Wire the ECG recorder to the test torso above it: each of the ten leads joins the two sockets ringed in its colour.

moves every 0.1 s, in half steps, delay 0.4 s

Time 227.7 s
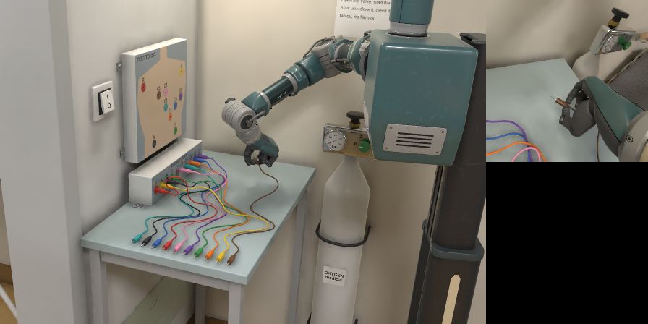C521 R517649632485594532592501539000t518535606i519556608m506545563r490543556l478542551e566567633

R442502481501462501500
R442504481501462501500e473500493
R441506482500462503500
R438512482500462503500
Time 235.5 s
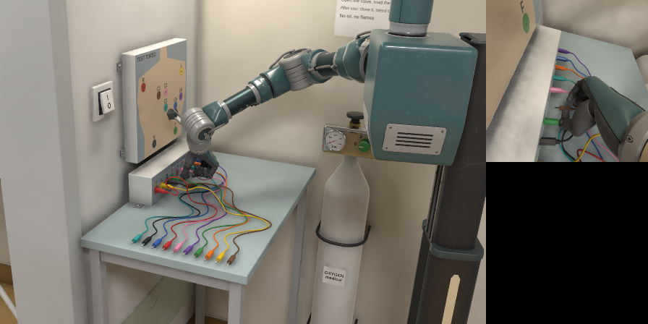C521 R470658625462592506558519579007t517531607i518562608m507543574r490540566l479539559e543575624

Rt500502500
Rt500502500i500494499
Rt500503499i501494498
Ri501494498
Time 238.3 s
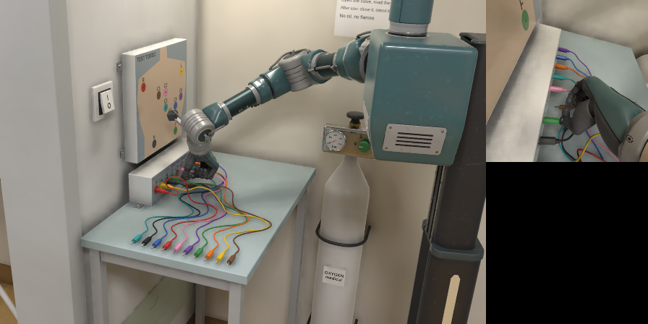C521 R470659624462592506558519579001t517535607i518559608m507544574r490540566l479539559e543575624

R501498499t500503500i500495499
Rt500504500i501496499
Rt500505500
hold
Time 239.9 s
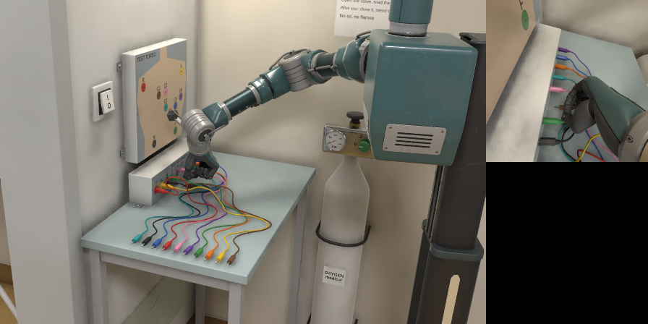C521 R470659625462592506558519579000t517542607i519551608m507544571r490540563l479539557e543575624

Rm500500497l500500498
Rm500500497r500501498l500501498
hold
Rm500501498r500501499l500501499
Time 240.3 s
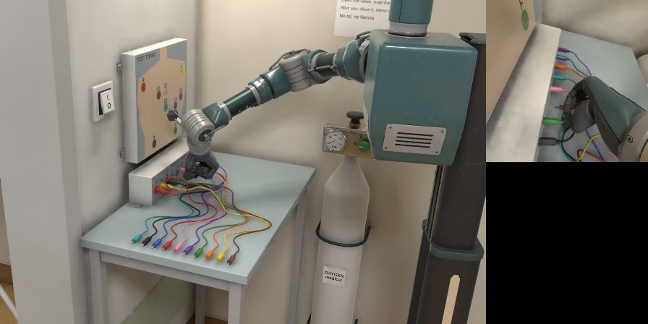C521 R470659625462592506558519579000t517542607i519551608m507544567r490540559l479540554e543575624

Rl500501499
Rr499501499
Rr499501499
Rr499501499
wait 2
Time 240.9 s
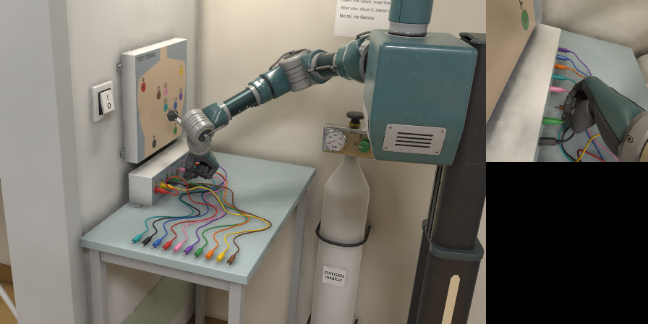C521 R470659625462592506558519579000t517542607i519551608m507545563r490542556l478542551e543575624

Rr500501500
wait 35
R503498497503496500500t503513491i503488491m500500501r500500501l500500501
R504498496506492497500t502503496i501499496m500499505r500498503l501498504
R507496496507488496500t501491500i499510499m500499506r500499505l501498506
R507496496510484496500t501487500i498513500m499499508r500499506l501498506
R510496496511482494500t500489501m499500506r500499503
R511498494511480494500i499507501m500500505r500500502l500499503
R511500494511480494500i499504501r500500502l500500502
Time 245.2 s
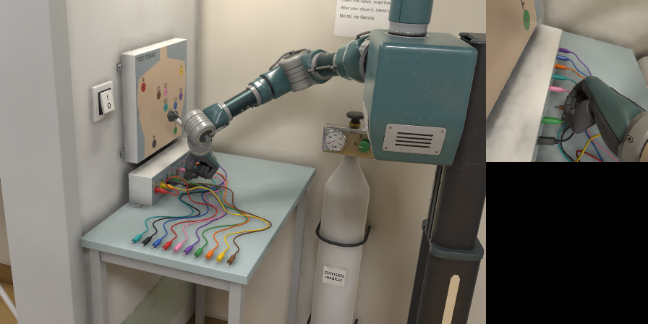C521 R470659624463593507556517581000t517542606i519551607m507544565r490543557l478541552e543575624

R509504494513480496500e497496500
R506512494513482496500i499500500
R503520494510484496500i500499500r500499501
R501524499506490497500
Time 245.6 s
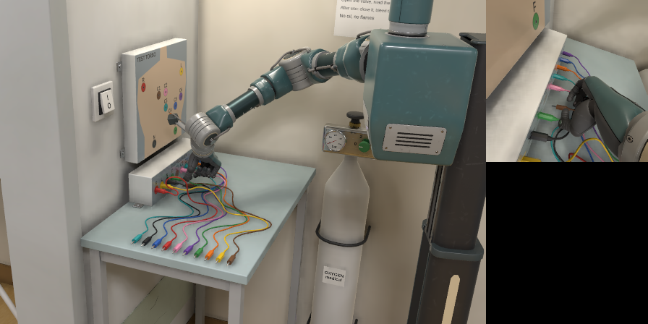C521 R472658624465593509546509588009t518530606i518564607m506543573r490541563l479539558e544575624

R500522500r500499501
R500516500i500499500
R499512499t499499500
hold
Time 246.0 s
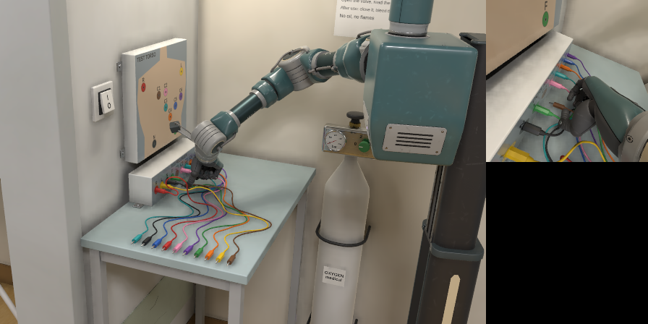C521 R473661623467594512534500594010t518530606i517566608m506543574r490541565l478539560e543575624

R500504497
hold
hold
Rt499500501
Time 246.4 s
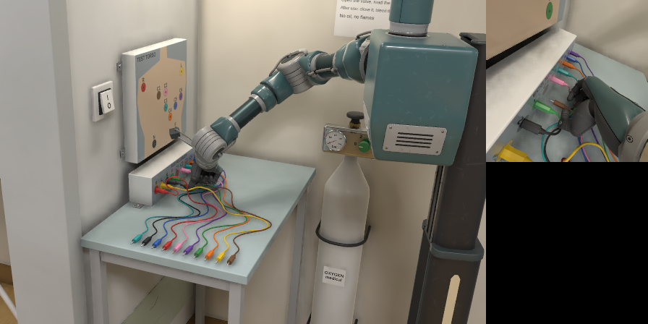C521 R472664624467594512532499595009t518529606i518565608m506543574r490540566l478539560e542576623

hold
R501502499
R497504500499500499500
R494506500500500497500
R494508500
R499508499i500500499
R501510499
R501510499
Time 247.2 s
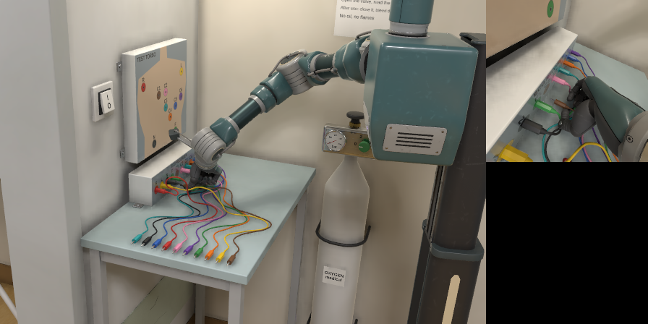C521 R472665624468594512532499595010t517529607i518564608m506543574r490540566l478539560e542577623

R501512499
R501498499i500500501
hold
hold
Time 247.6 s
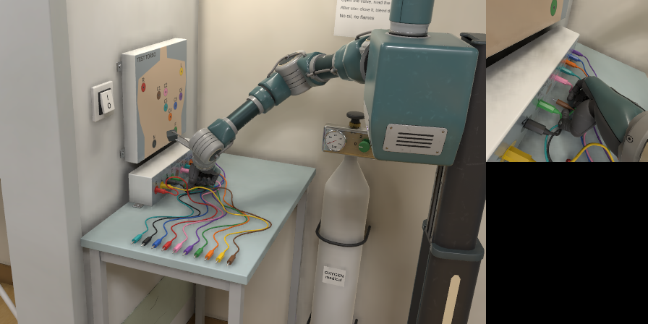C521 R471666624468594512532499595009t518529606i518564607m506543574r490540566l478539560e541577622

hold
hold
hold
Rt500505500i500495500
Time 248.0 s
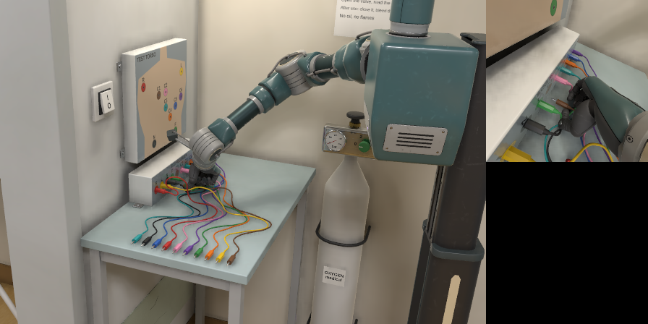C521 R471665624468594512532499595010t517529607i518565608m506543574r490540566l478539560e541577622

hold
Ri501495500
Ri501495500
Rt500502500i501495500
Rt500502500i501495500
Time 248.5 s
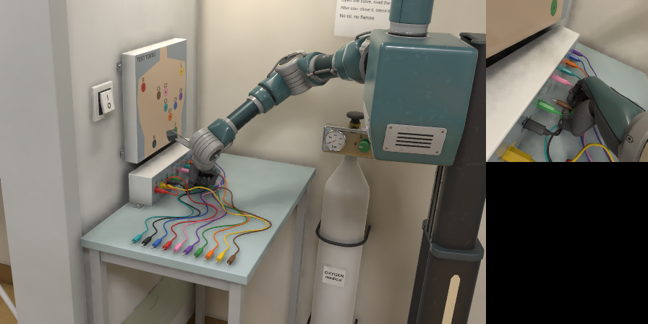C521 R471665624468594512532499595006t518531607i518562608m507543574r490540566l478539560e541577622

Rt500502498i500496498
Rt500509495i501491494m500500497r500500498l501500498
Rt501515492i502486491r500500497
Rt501516492i503485491m500500497r500500497l501500497
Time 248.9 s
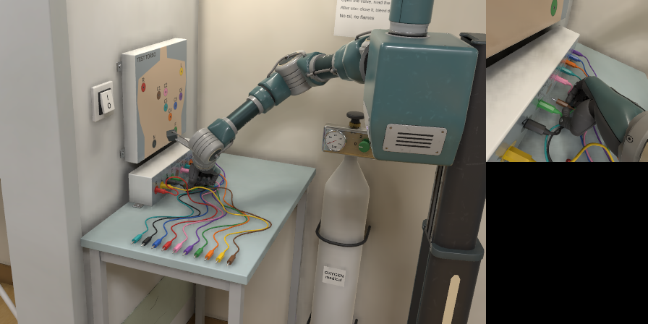C521 R471665624468594512532499595001t518534607i519557608m507543574r490540566l478539560e541577622

Rt502515492m500500497r500500497
Rt502516492m500500497r500500497l501500497
Rm500500497r500500497
Ri503485490m500500497r500500497l500500498
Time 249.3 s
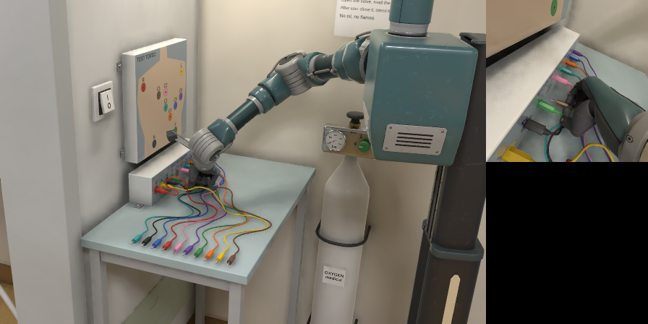C521 R471665624468594512532499595000t517535606i520556608m507543572r490540564l479539558e541577622

Rt502516491m500500497r500501497l500500498
hold
Rm500500497r500501498l500501498
hold
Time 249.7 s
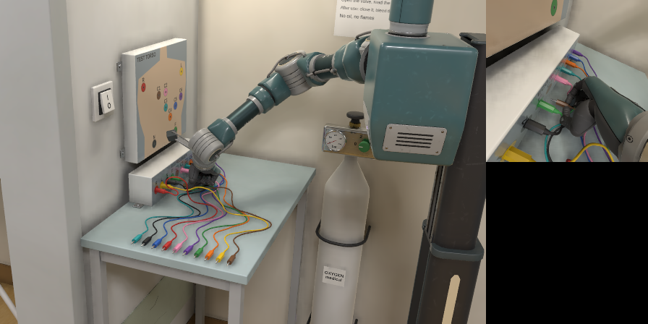C521 R471665624468594512532499595000t517535606i519556608m507544568r490540560l479539555e541577622

hold
R504498499m500501499r500501499l500501499
R506494497
R510490496
R514488494499502501500r499502499l500501499
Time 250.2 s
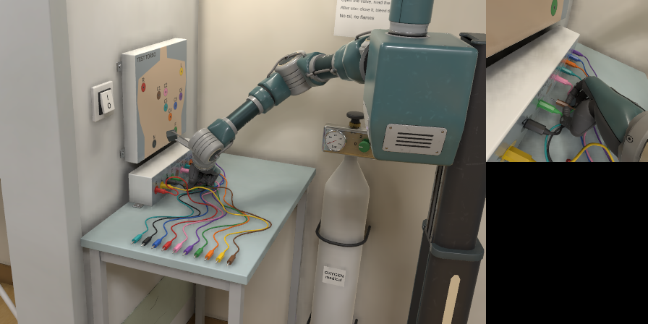C521 R471665624468594512532499595000t518535606i519556608m507544564r490541557l478540552e541577622

R520482492
R523476492497504503500
R518472493497504503500
R511476494497504503500
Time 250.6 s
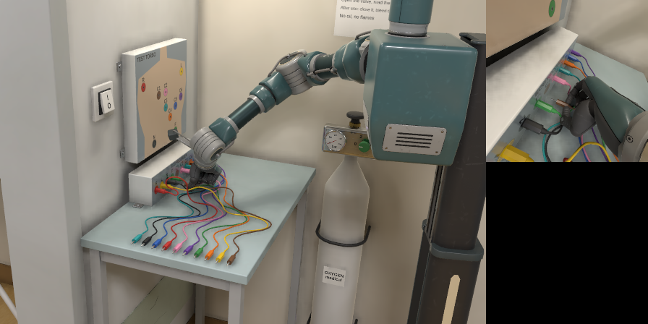C521 R472665624468594512532499595000t517535606i519556608m507544563r490542556l478541551e541577622

R504482496
R499488499499502501500
R499490499
R499494499
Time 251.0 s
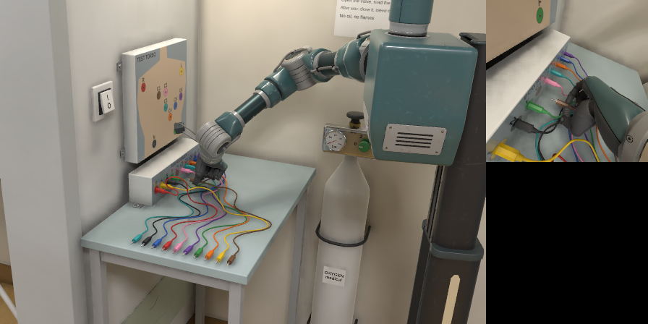C521 R476660623467594511535501594000t517535606i519556608m507545563r490543555l478542550e545575625

hold
hold
hold
hold
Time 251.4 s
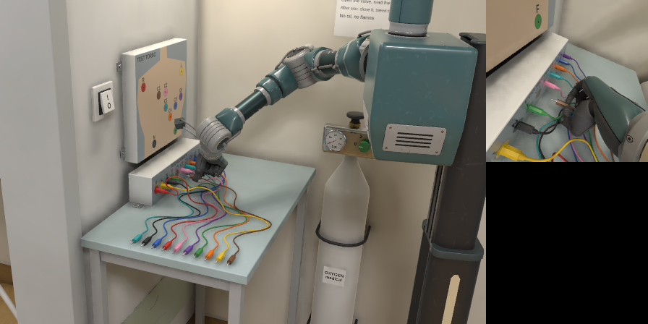C521 R476658623466594511536502593000t517535606i519556608m507545563r490543555l478542550e546573626

hold
R496496501499502493500
R487494504496502487500
R482490504493502484500
R484492504495500483500
R484492504495500483500
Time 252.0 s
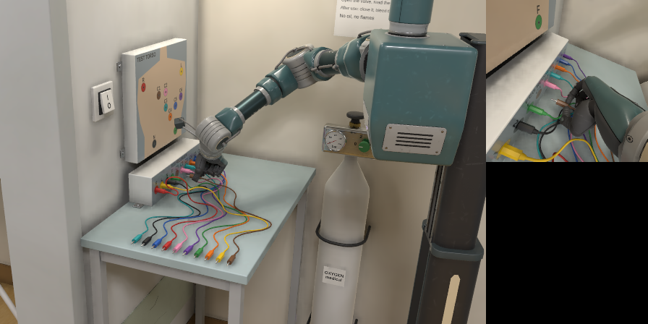C521 R476658623467594510536502593000t517535606i519556608m507545563r490543555l478542550e546573626

R484492504493500484500
R487494504496502490500
R490498504
R493500501
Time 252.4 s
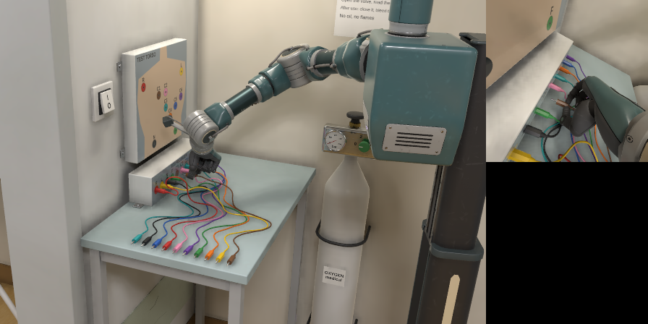C521 R472657624478597507537502593000t517535606i519556608m507545563r490543555l478542550e542573624

R494498500
R496496499
hold
R500494497
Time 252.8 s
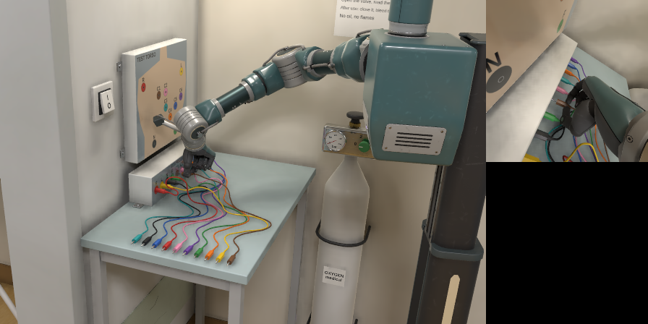C521 R470656625484599504538502592000t517535606i519556608m507545563r490543555l478542550e538573622

R499494499
R497496500
R497500500
R496500501
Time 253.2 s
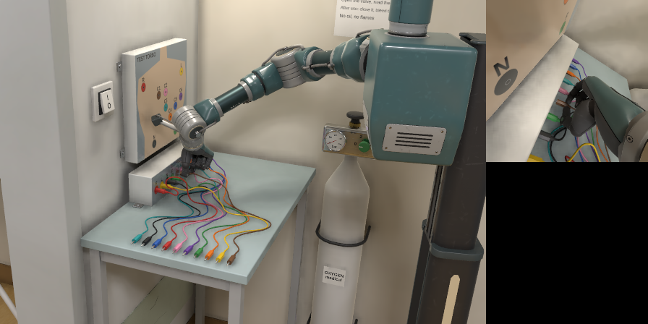C521 R469656625484599504538502592000t517535606i519556608m507545563r490543555l478542550e538573621

R496502501
R494500500
R494500500
hold
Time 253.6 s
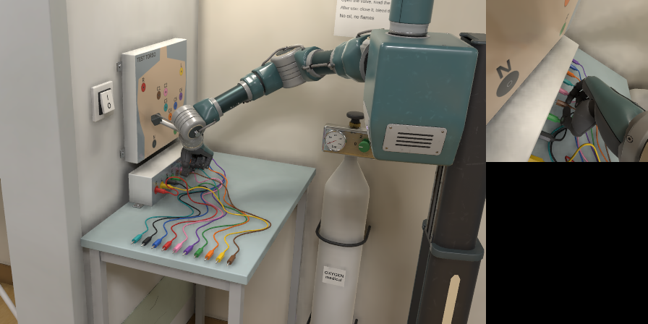C521 R469656625484599504538502592000t517535606i519556608m507545563r490543555l478542550e537573621

hold
hold
hold
R499502499503500506500
R500504500507502513500
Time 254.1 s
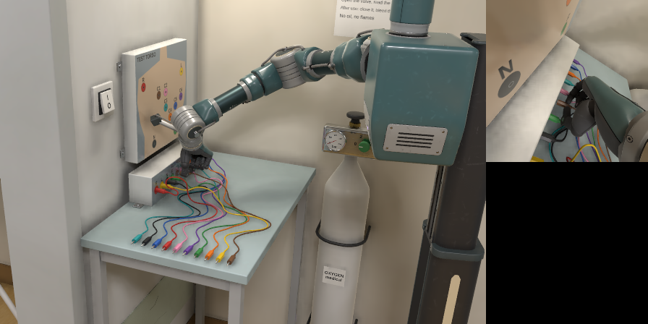C521 R468656625484599504538502592000t516536606i519556608m507545563r490543555l478542550e537573621

R499506499508502514500
R497506497507500513500
R494504500503500509500
R493502501501500504500
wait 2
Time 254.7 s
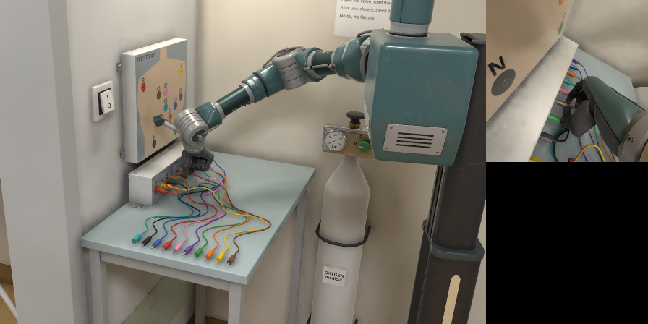C521 R468657626478597508539501592000t516536606i519556608m507545563r490543555l478542550e538574621

R490500504t504518490i504482488
R490500504t505520488i505480486
R490498504t505521487i505480485
hold
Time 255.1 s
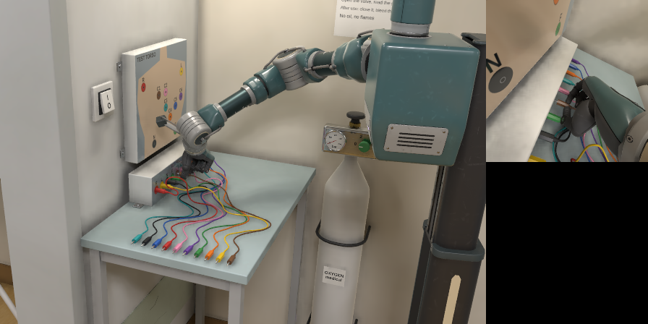C521 R468657625475596510539501592000t516536606i519556608m507545563r490543555l478542550e538574621

hold
R499498501500500500500t505520488i505481486
R503498500t503515492i503486491
R504498499t501505497i501495497
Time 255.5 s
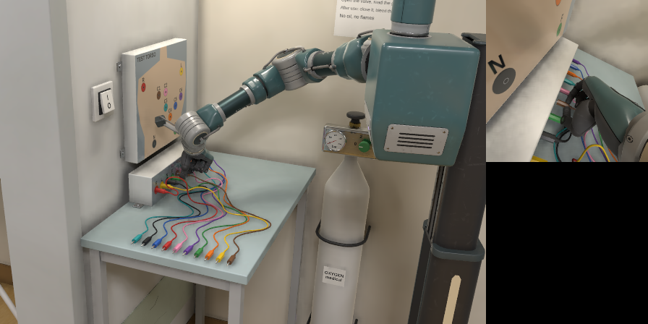C521 R467657626475596510539500592000t516535606i519555609m507545563r490543555l478542550e538574621

R504498499500500500500t500499500i500501500
hold
Rt500498500i500502500
Rt500497500i500503500
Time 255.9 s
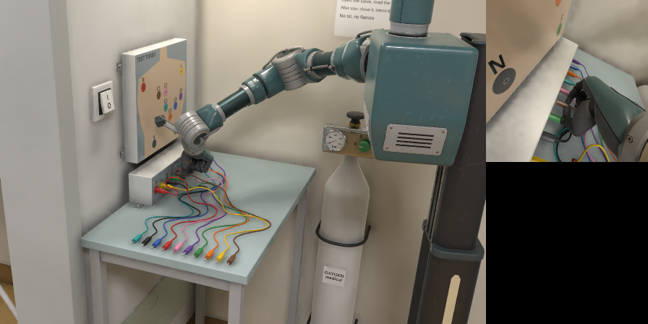C521 R467657626475596510539500592000t517535606i519555609m507545563r490543555l478542550e538574621

Rt500495501i499505500
Rt500497500i499505500
Ri499505501
Rt500500499i499504501
R503502497499502501500t500501500i499504501
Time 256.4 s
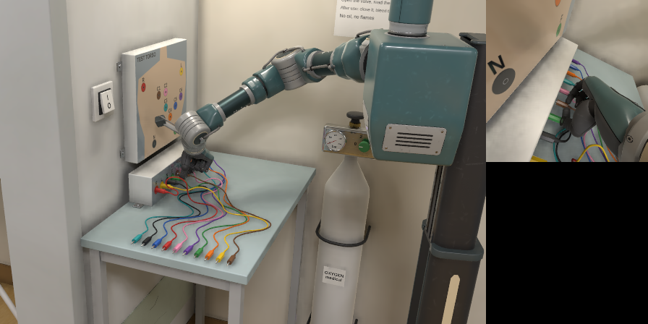C521 R467657626475596510539500592003t516533606i519557608m507545563r490543555l478542550e538574621

R511502494493512507500t500502500
R521504490489522514500
R520504492486528520500
R509500494486530520500m500499504r500498504l501498503
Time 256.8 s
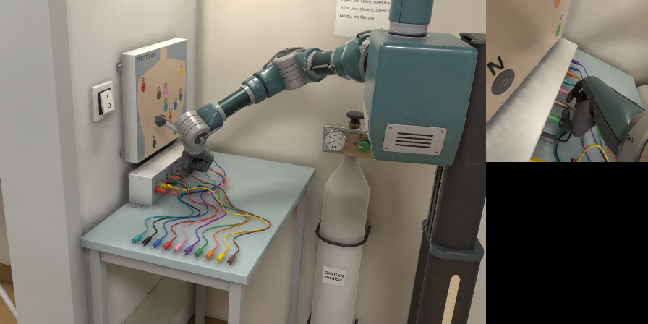C521 R467657626475596510539500592008t516530606i518561608m507545563r490543555l478542550e538574622

R500500497489522514500t501500500i500499499m500500506l500499503
R496502499493512507500m500500506r500498507l501498505
R499502499497504503500m500500506r500500504l500499503
Ri500499500m500499505r500500504l501498503
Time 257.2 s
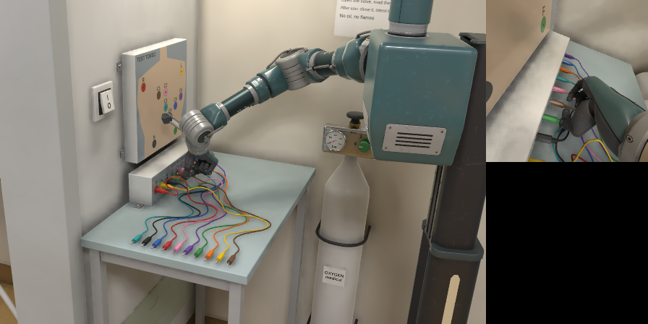C521 R470657625468594508550510586008t516531606i517564609m507545563r490543555l478542550e541574623

Rl501499503
Rt500502500i500497500m499500502r500499503l501500504
Rt500504500i501495500
Rt500504500i501495500
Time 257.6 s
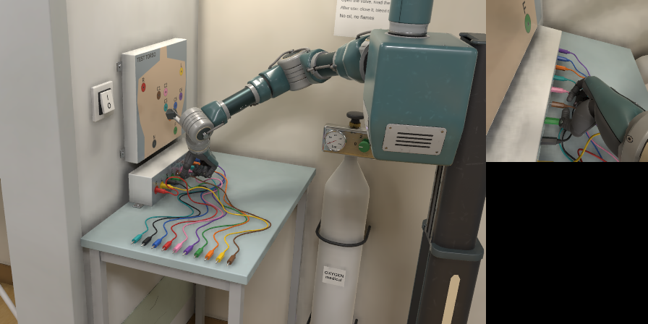C521 R469658625462592506558518579007t517531606i518563608m507544570r490541562l478540555e542575623

Rt500503500i500495500
Rt500502500i500495500
Rt500501500i500495500
Rt501500498i501497498
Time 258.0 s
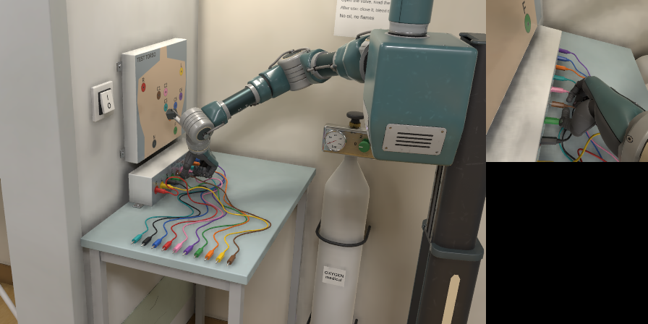C521 R469658625462592506558518579004t517533606i518560608m506543574r490540565l479539560e542575624

Rt501507496i502492495m500500498r500500498l500500498
Rt502513493i503488492m501500497r500500497
Rt502515492i503487492m501500497l501500497
Rm500500497r500500497
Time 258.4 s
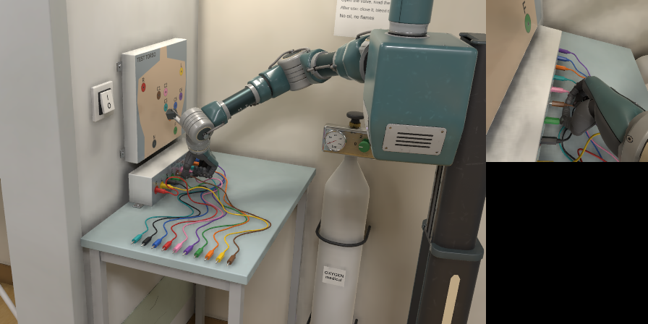C521 R469658625462592506558518579000t517535607i518556609m506543574r490540566l479539560e542575624

Rt502514492i502489494m500500497r500500497l501501497
Rm500500497
Rt503515492i503488493m500500497r500500497l500500498
Rt503515491i503487492m500500497l500500498
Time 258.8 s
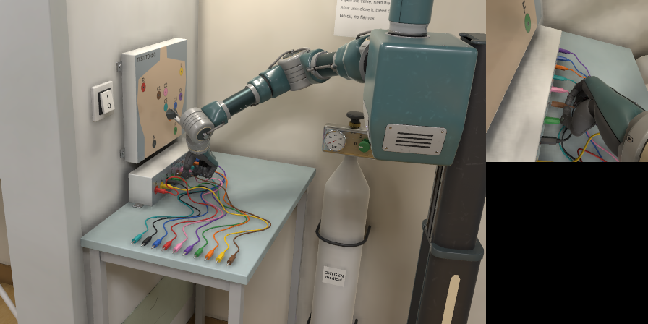C521 R469658624462592506558518579000t517537606i519552606m507543571r490540563l479539558e542575624

Rm500500497r500501497l500500498
R500500500t503516491i503487492l500501498
R497500500m500501498l500501498
R496498501
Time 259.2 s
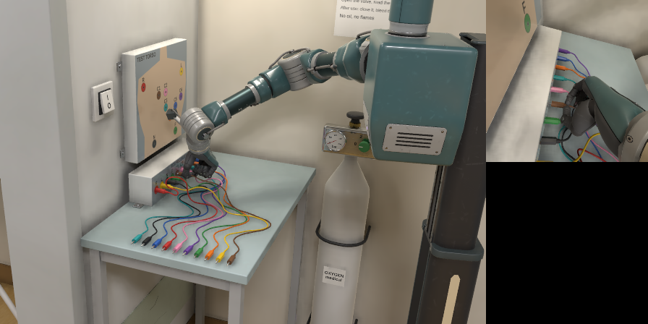C521 R469658625462592506558518579000t517537606i520552606m507543567r490540560l479540555e542575624

R493496501m500501499r500501499l500501499
R489496503
R483496503
R480494503r500502499
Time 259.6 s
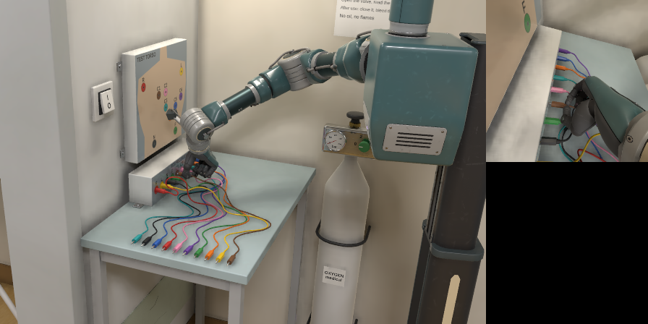C521 R469658625462592506558518579000t516537606i519552607m507544564r490541557l478541552e542575623

R477492503
R473492504
R472494505
R467494507
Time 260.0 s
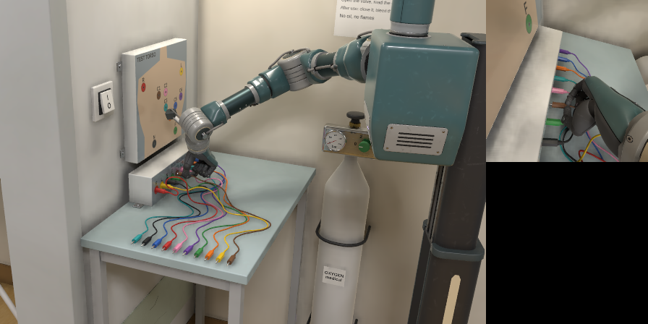C521 R469658625463593507559518579000t515538606i519552607m507545563r490542556l478542551e542575623

R470492507
R469492508
hold
hold
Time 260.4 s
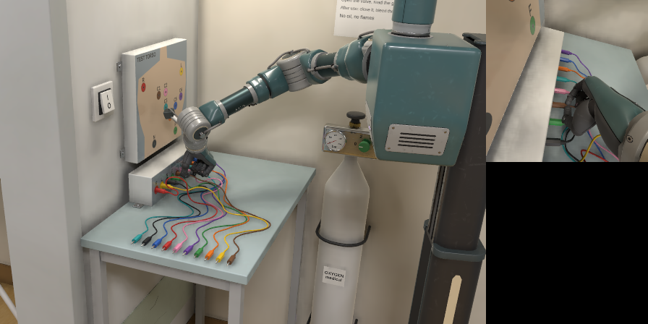C521 R468658626463593507559518579000t515538606i519552607m507545563r490543556l478542551e540576622

R489496503500500500500t505518488i504482489
R504498499t506521485i505479486r499500501
R507498499499500499500t505515489i503486490m500500502r500498502l500499501
Rt503503496i500500497m500499507r500499503l501499503
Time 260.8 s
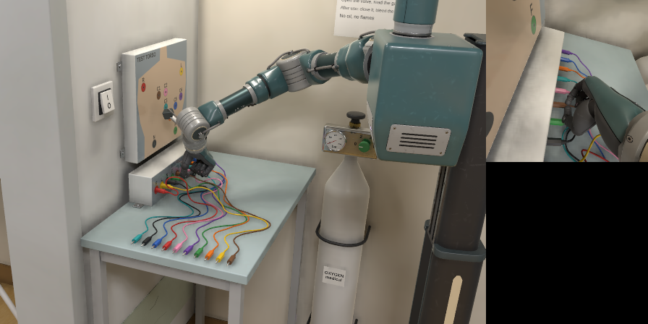C521 R468658626464593507559517579000t515538606i519553607m507545563r490543556l478542551e540576622

Rt503494501i499510500m500499509r500498508l501497506
Rt503492502i499511501m500500505l501498507
Rt502492502i498511502m500500502r500499505
Rt502495500i499508502m499500502r500500502
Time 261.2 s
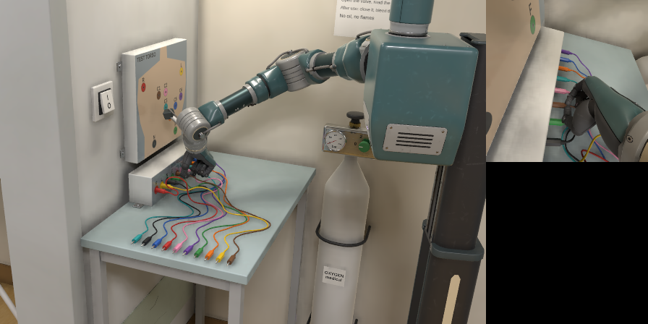C521 R468658626464593507559517579000t515538606i519552607m507545563r490543557l478541551e541575623

Ri499507502r500500502
Rm500500502
R507494499i499505502m500500502
R513486499
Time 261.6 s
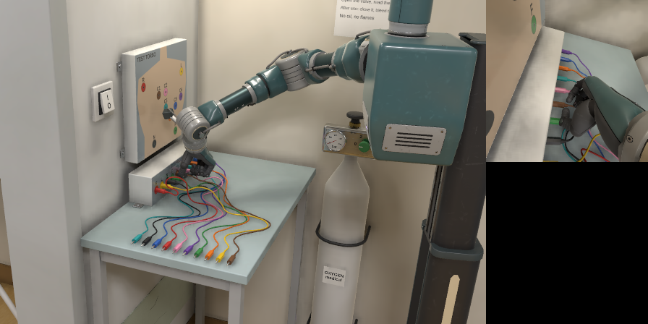C521 R468658625464593506559518579006t517531607i518561607m507544571r490541564l479539559e541575623

R517474497t499501500i499503501
R518468493t499502500i500498500
R526466486503498500500i500496499
R534470481506492500500t499496500i500501499
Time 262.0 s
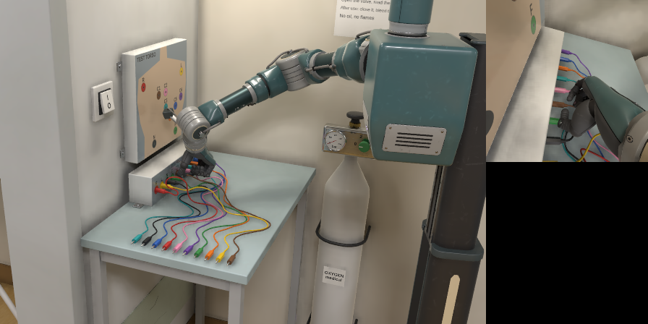C521 R468657625464593506559518579009t518529606i518564608m506543574r490541566l479539559e541575623

R543472478510484502500t499490500i499508499
R547472474513476504500t498485501i498514500
R546472472517472506500t497483509i498516509
R541476471517470506500t498485515i499513516
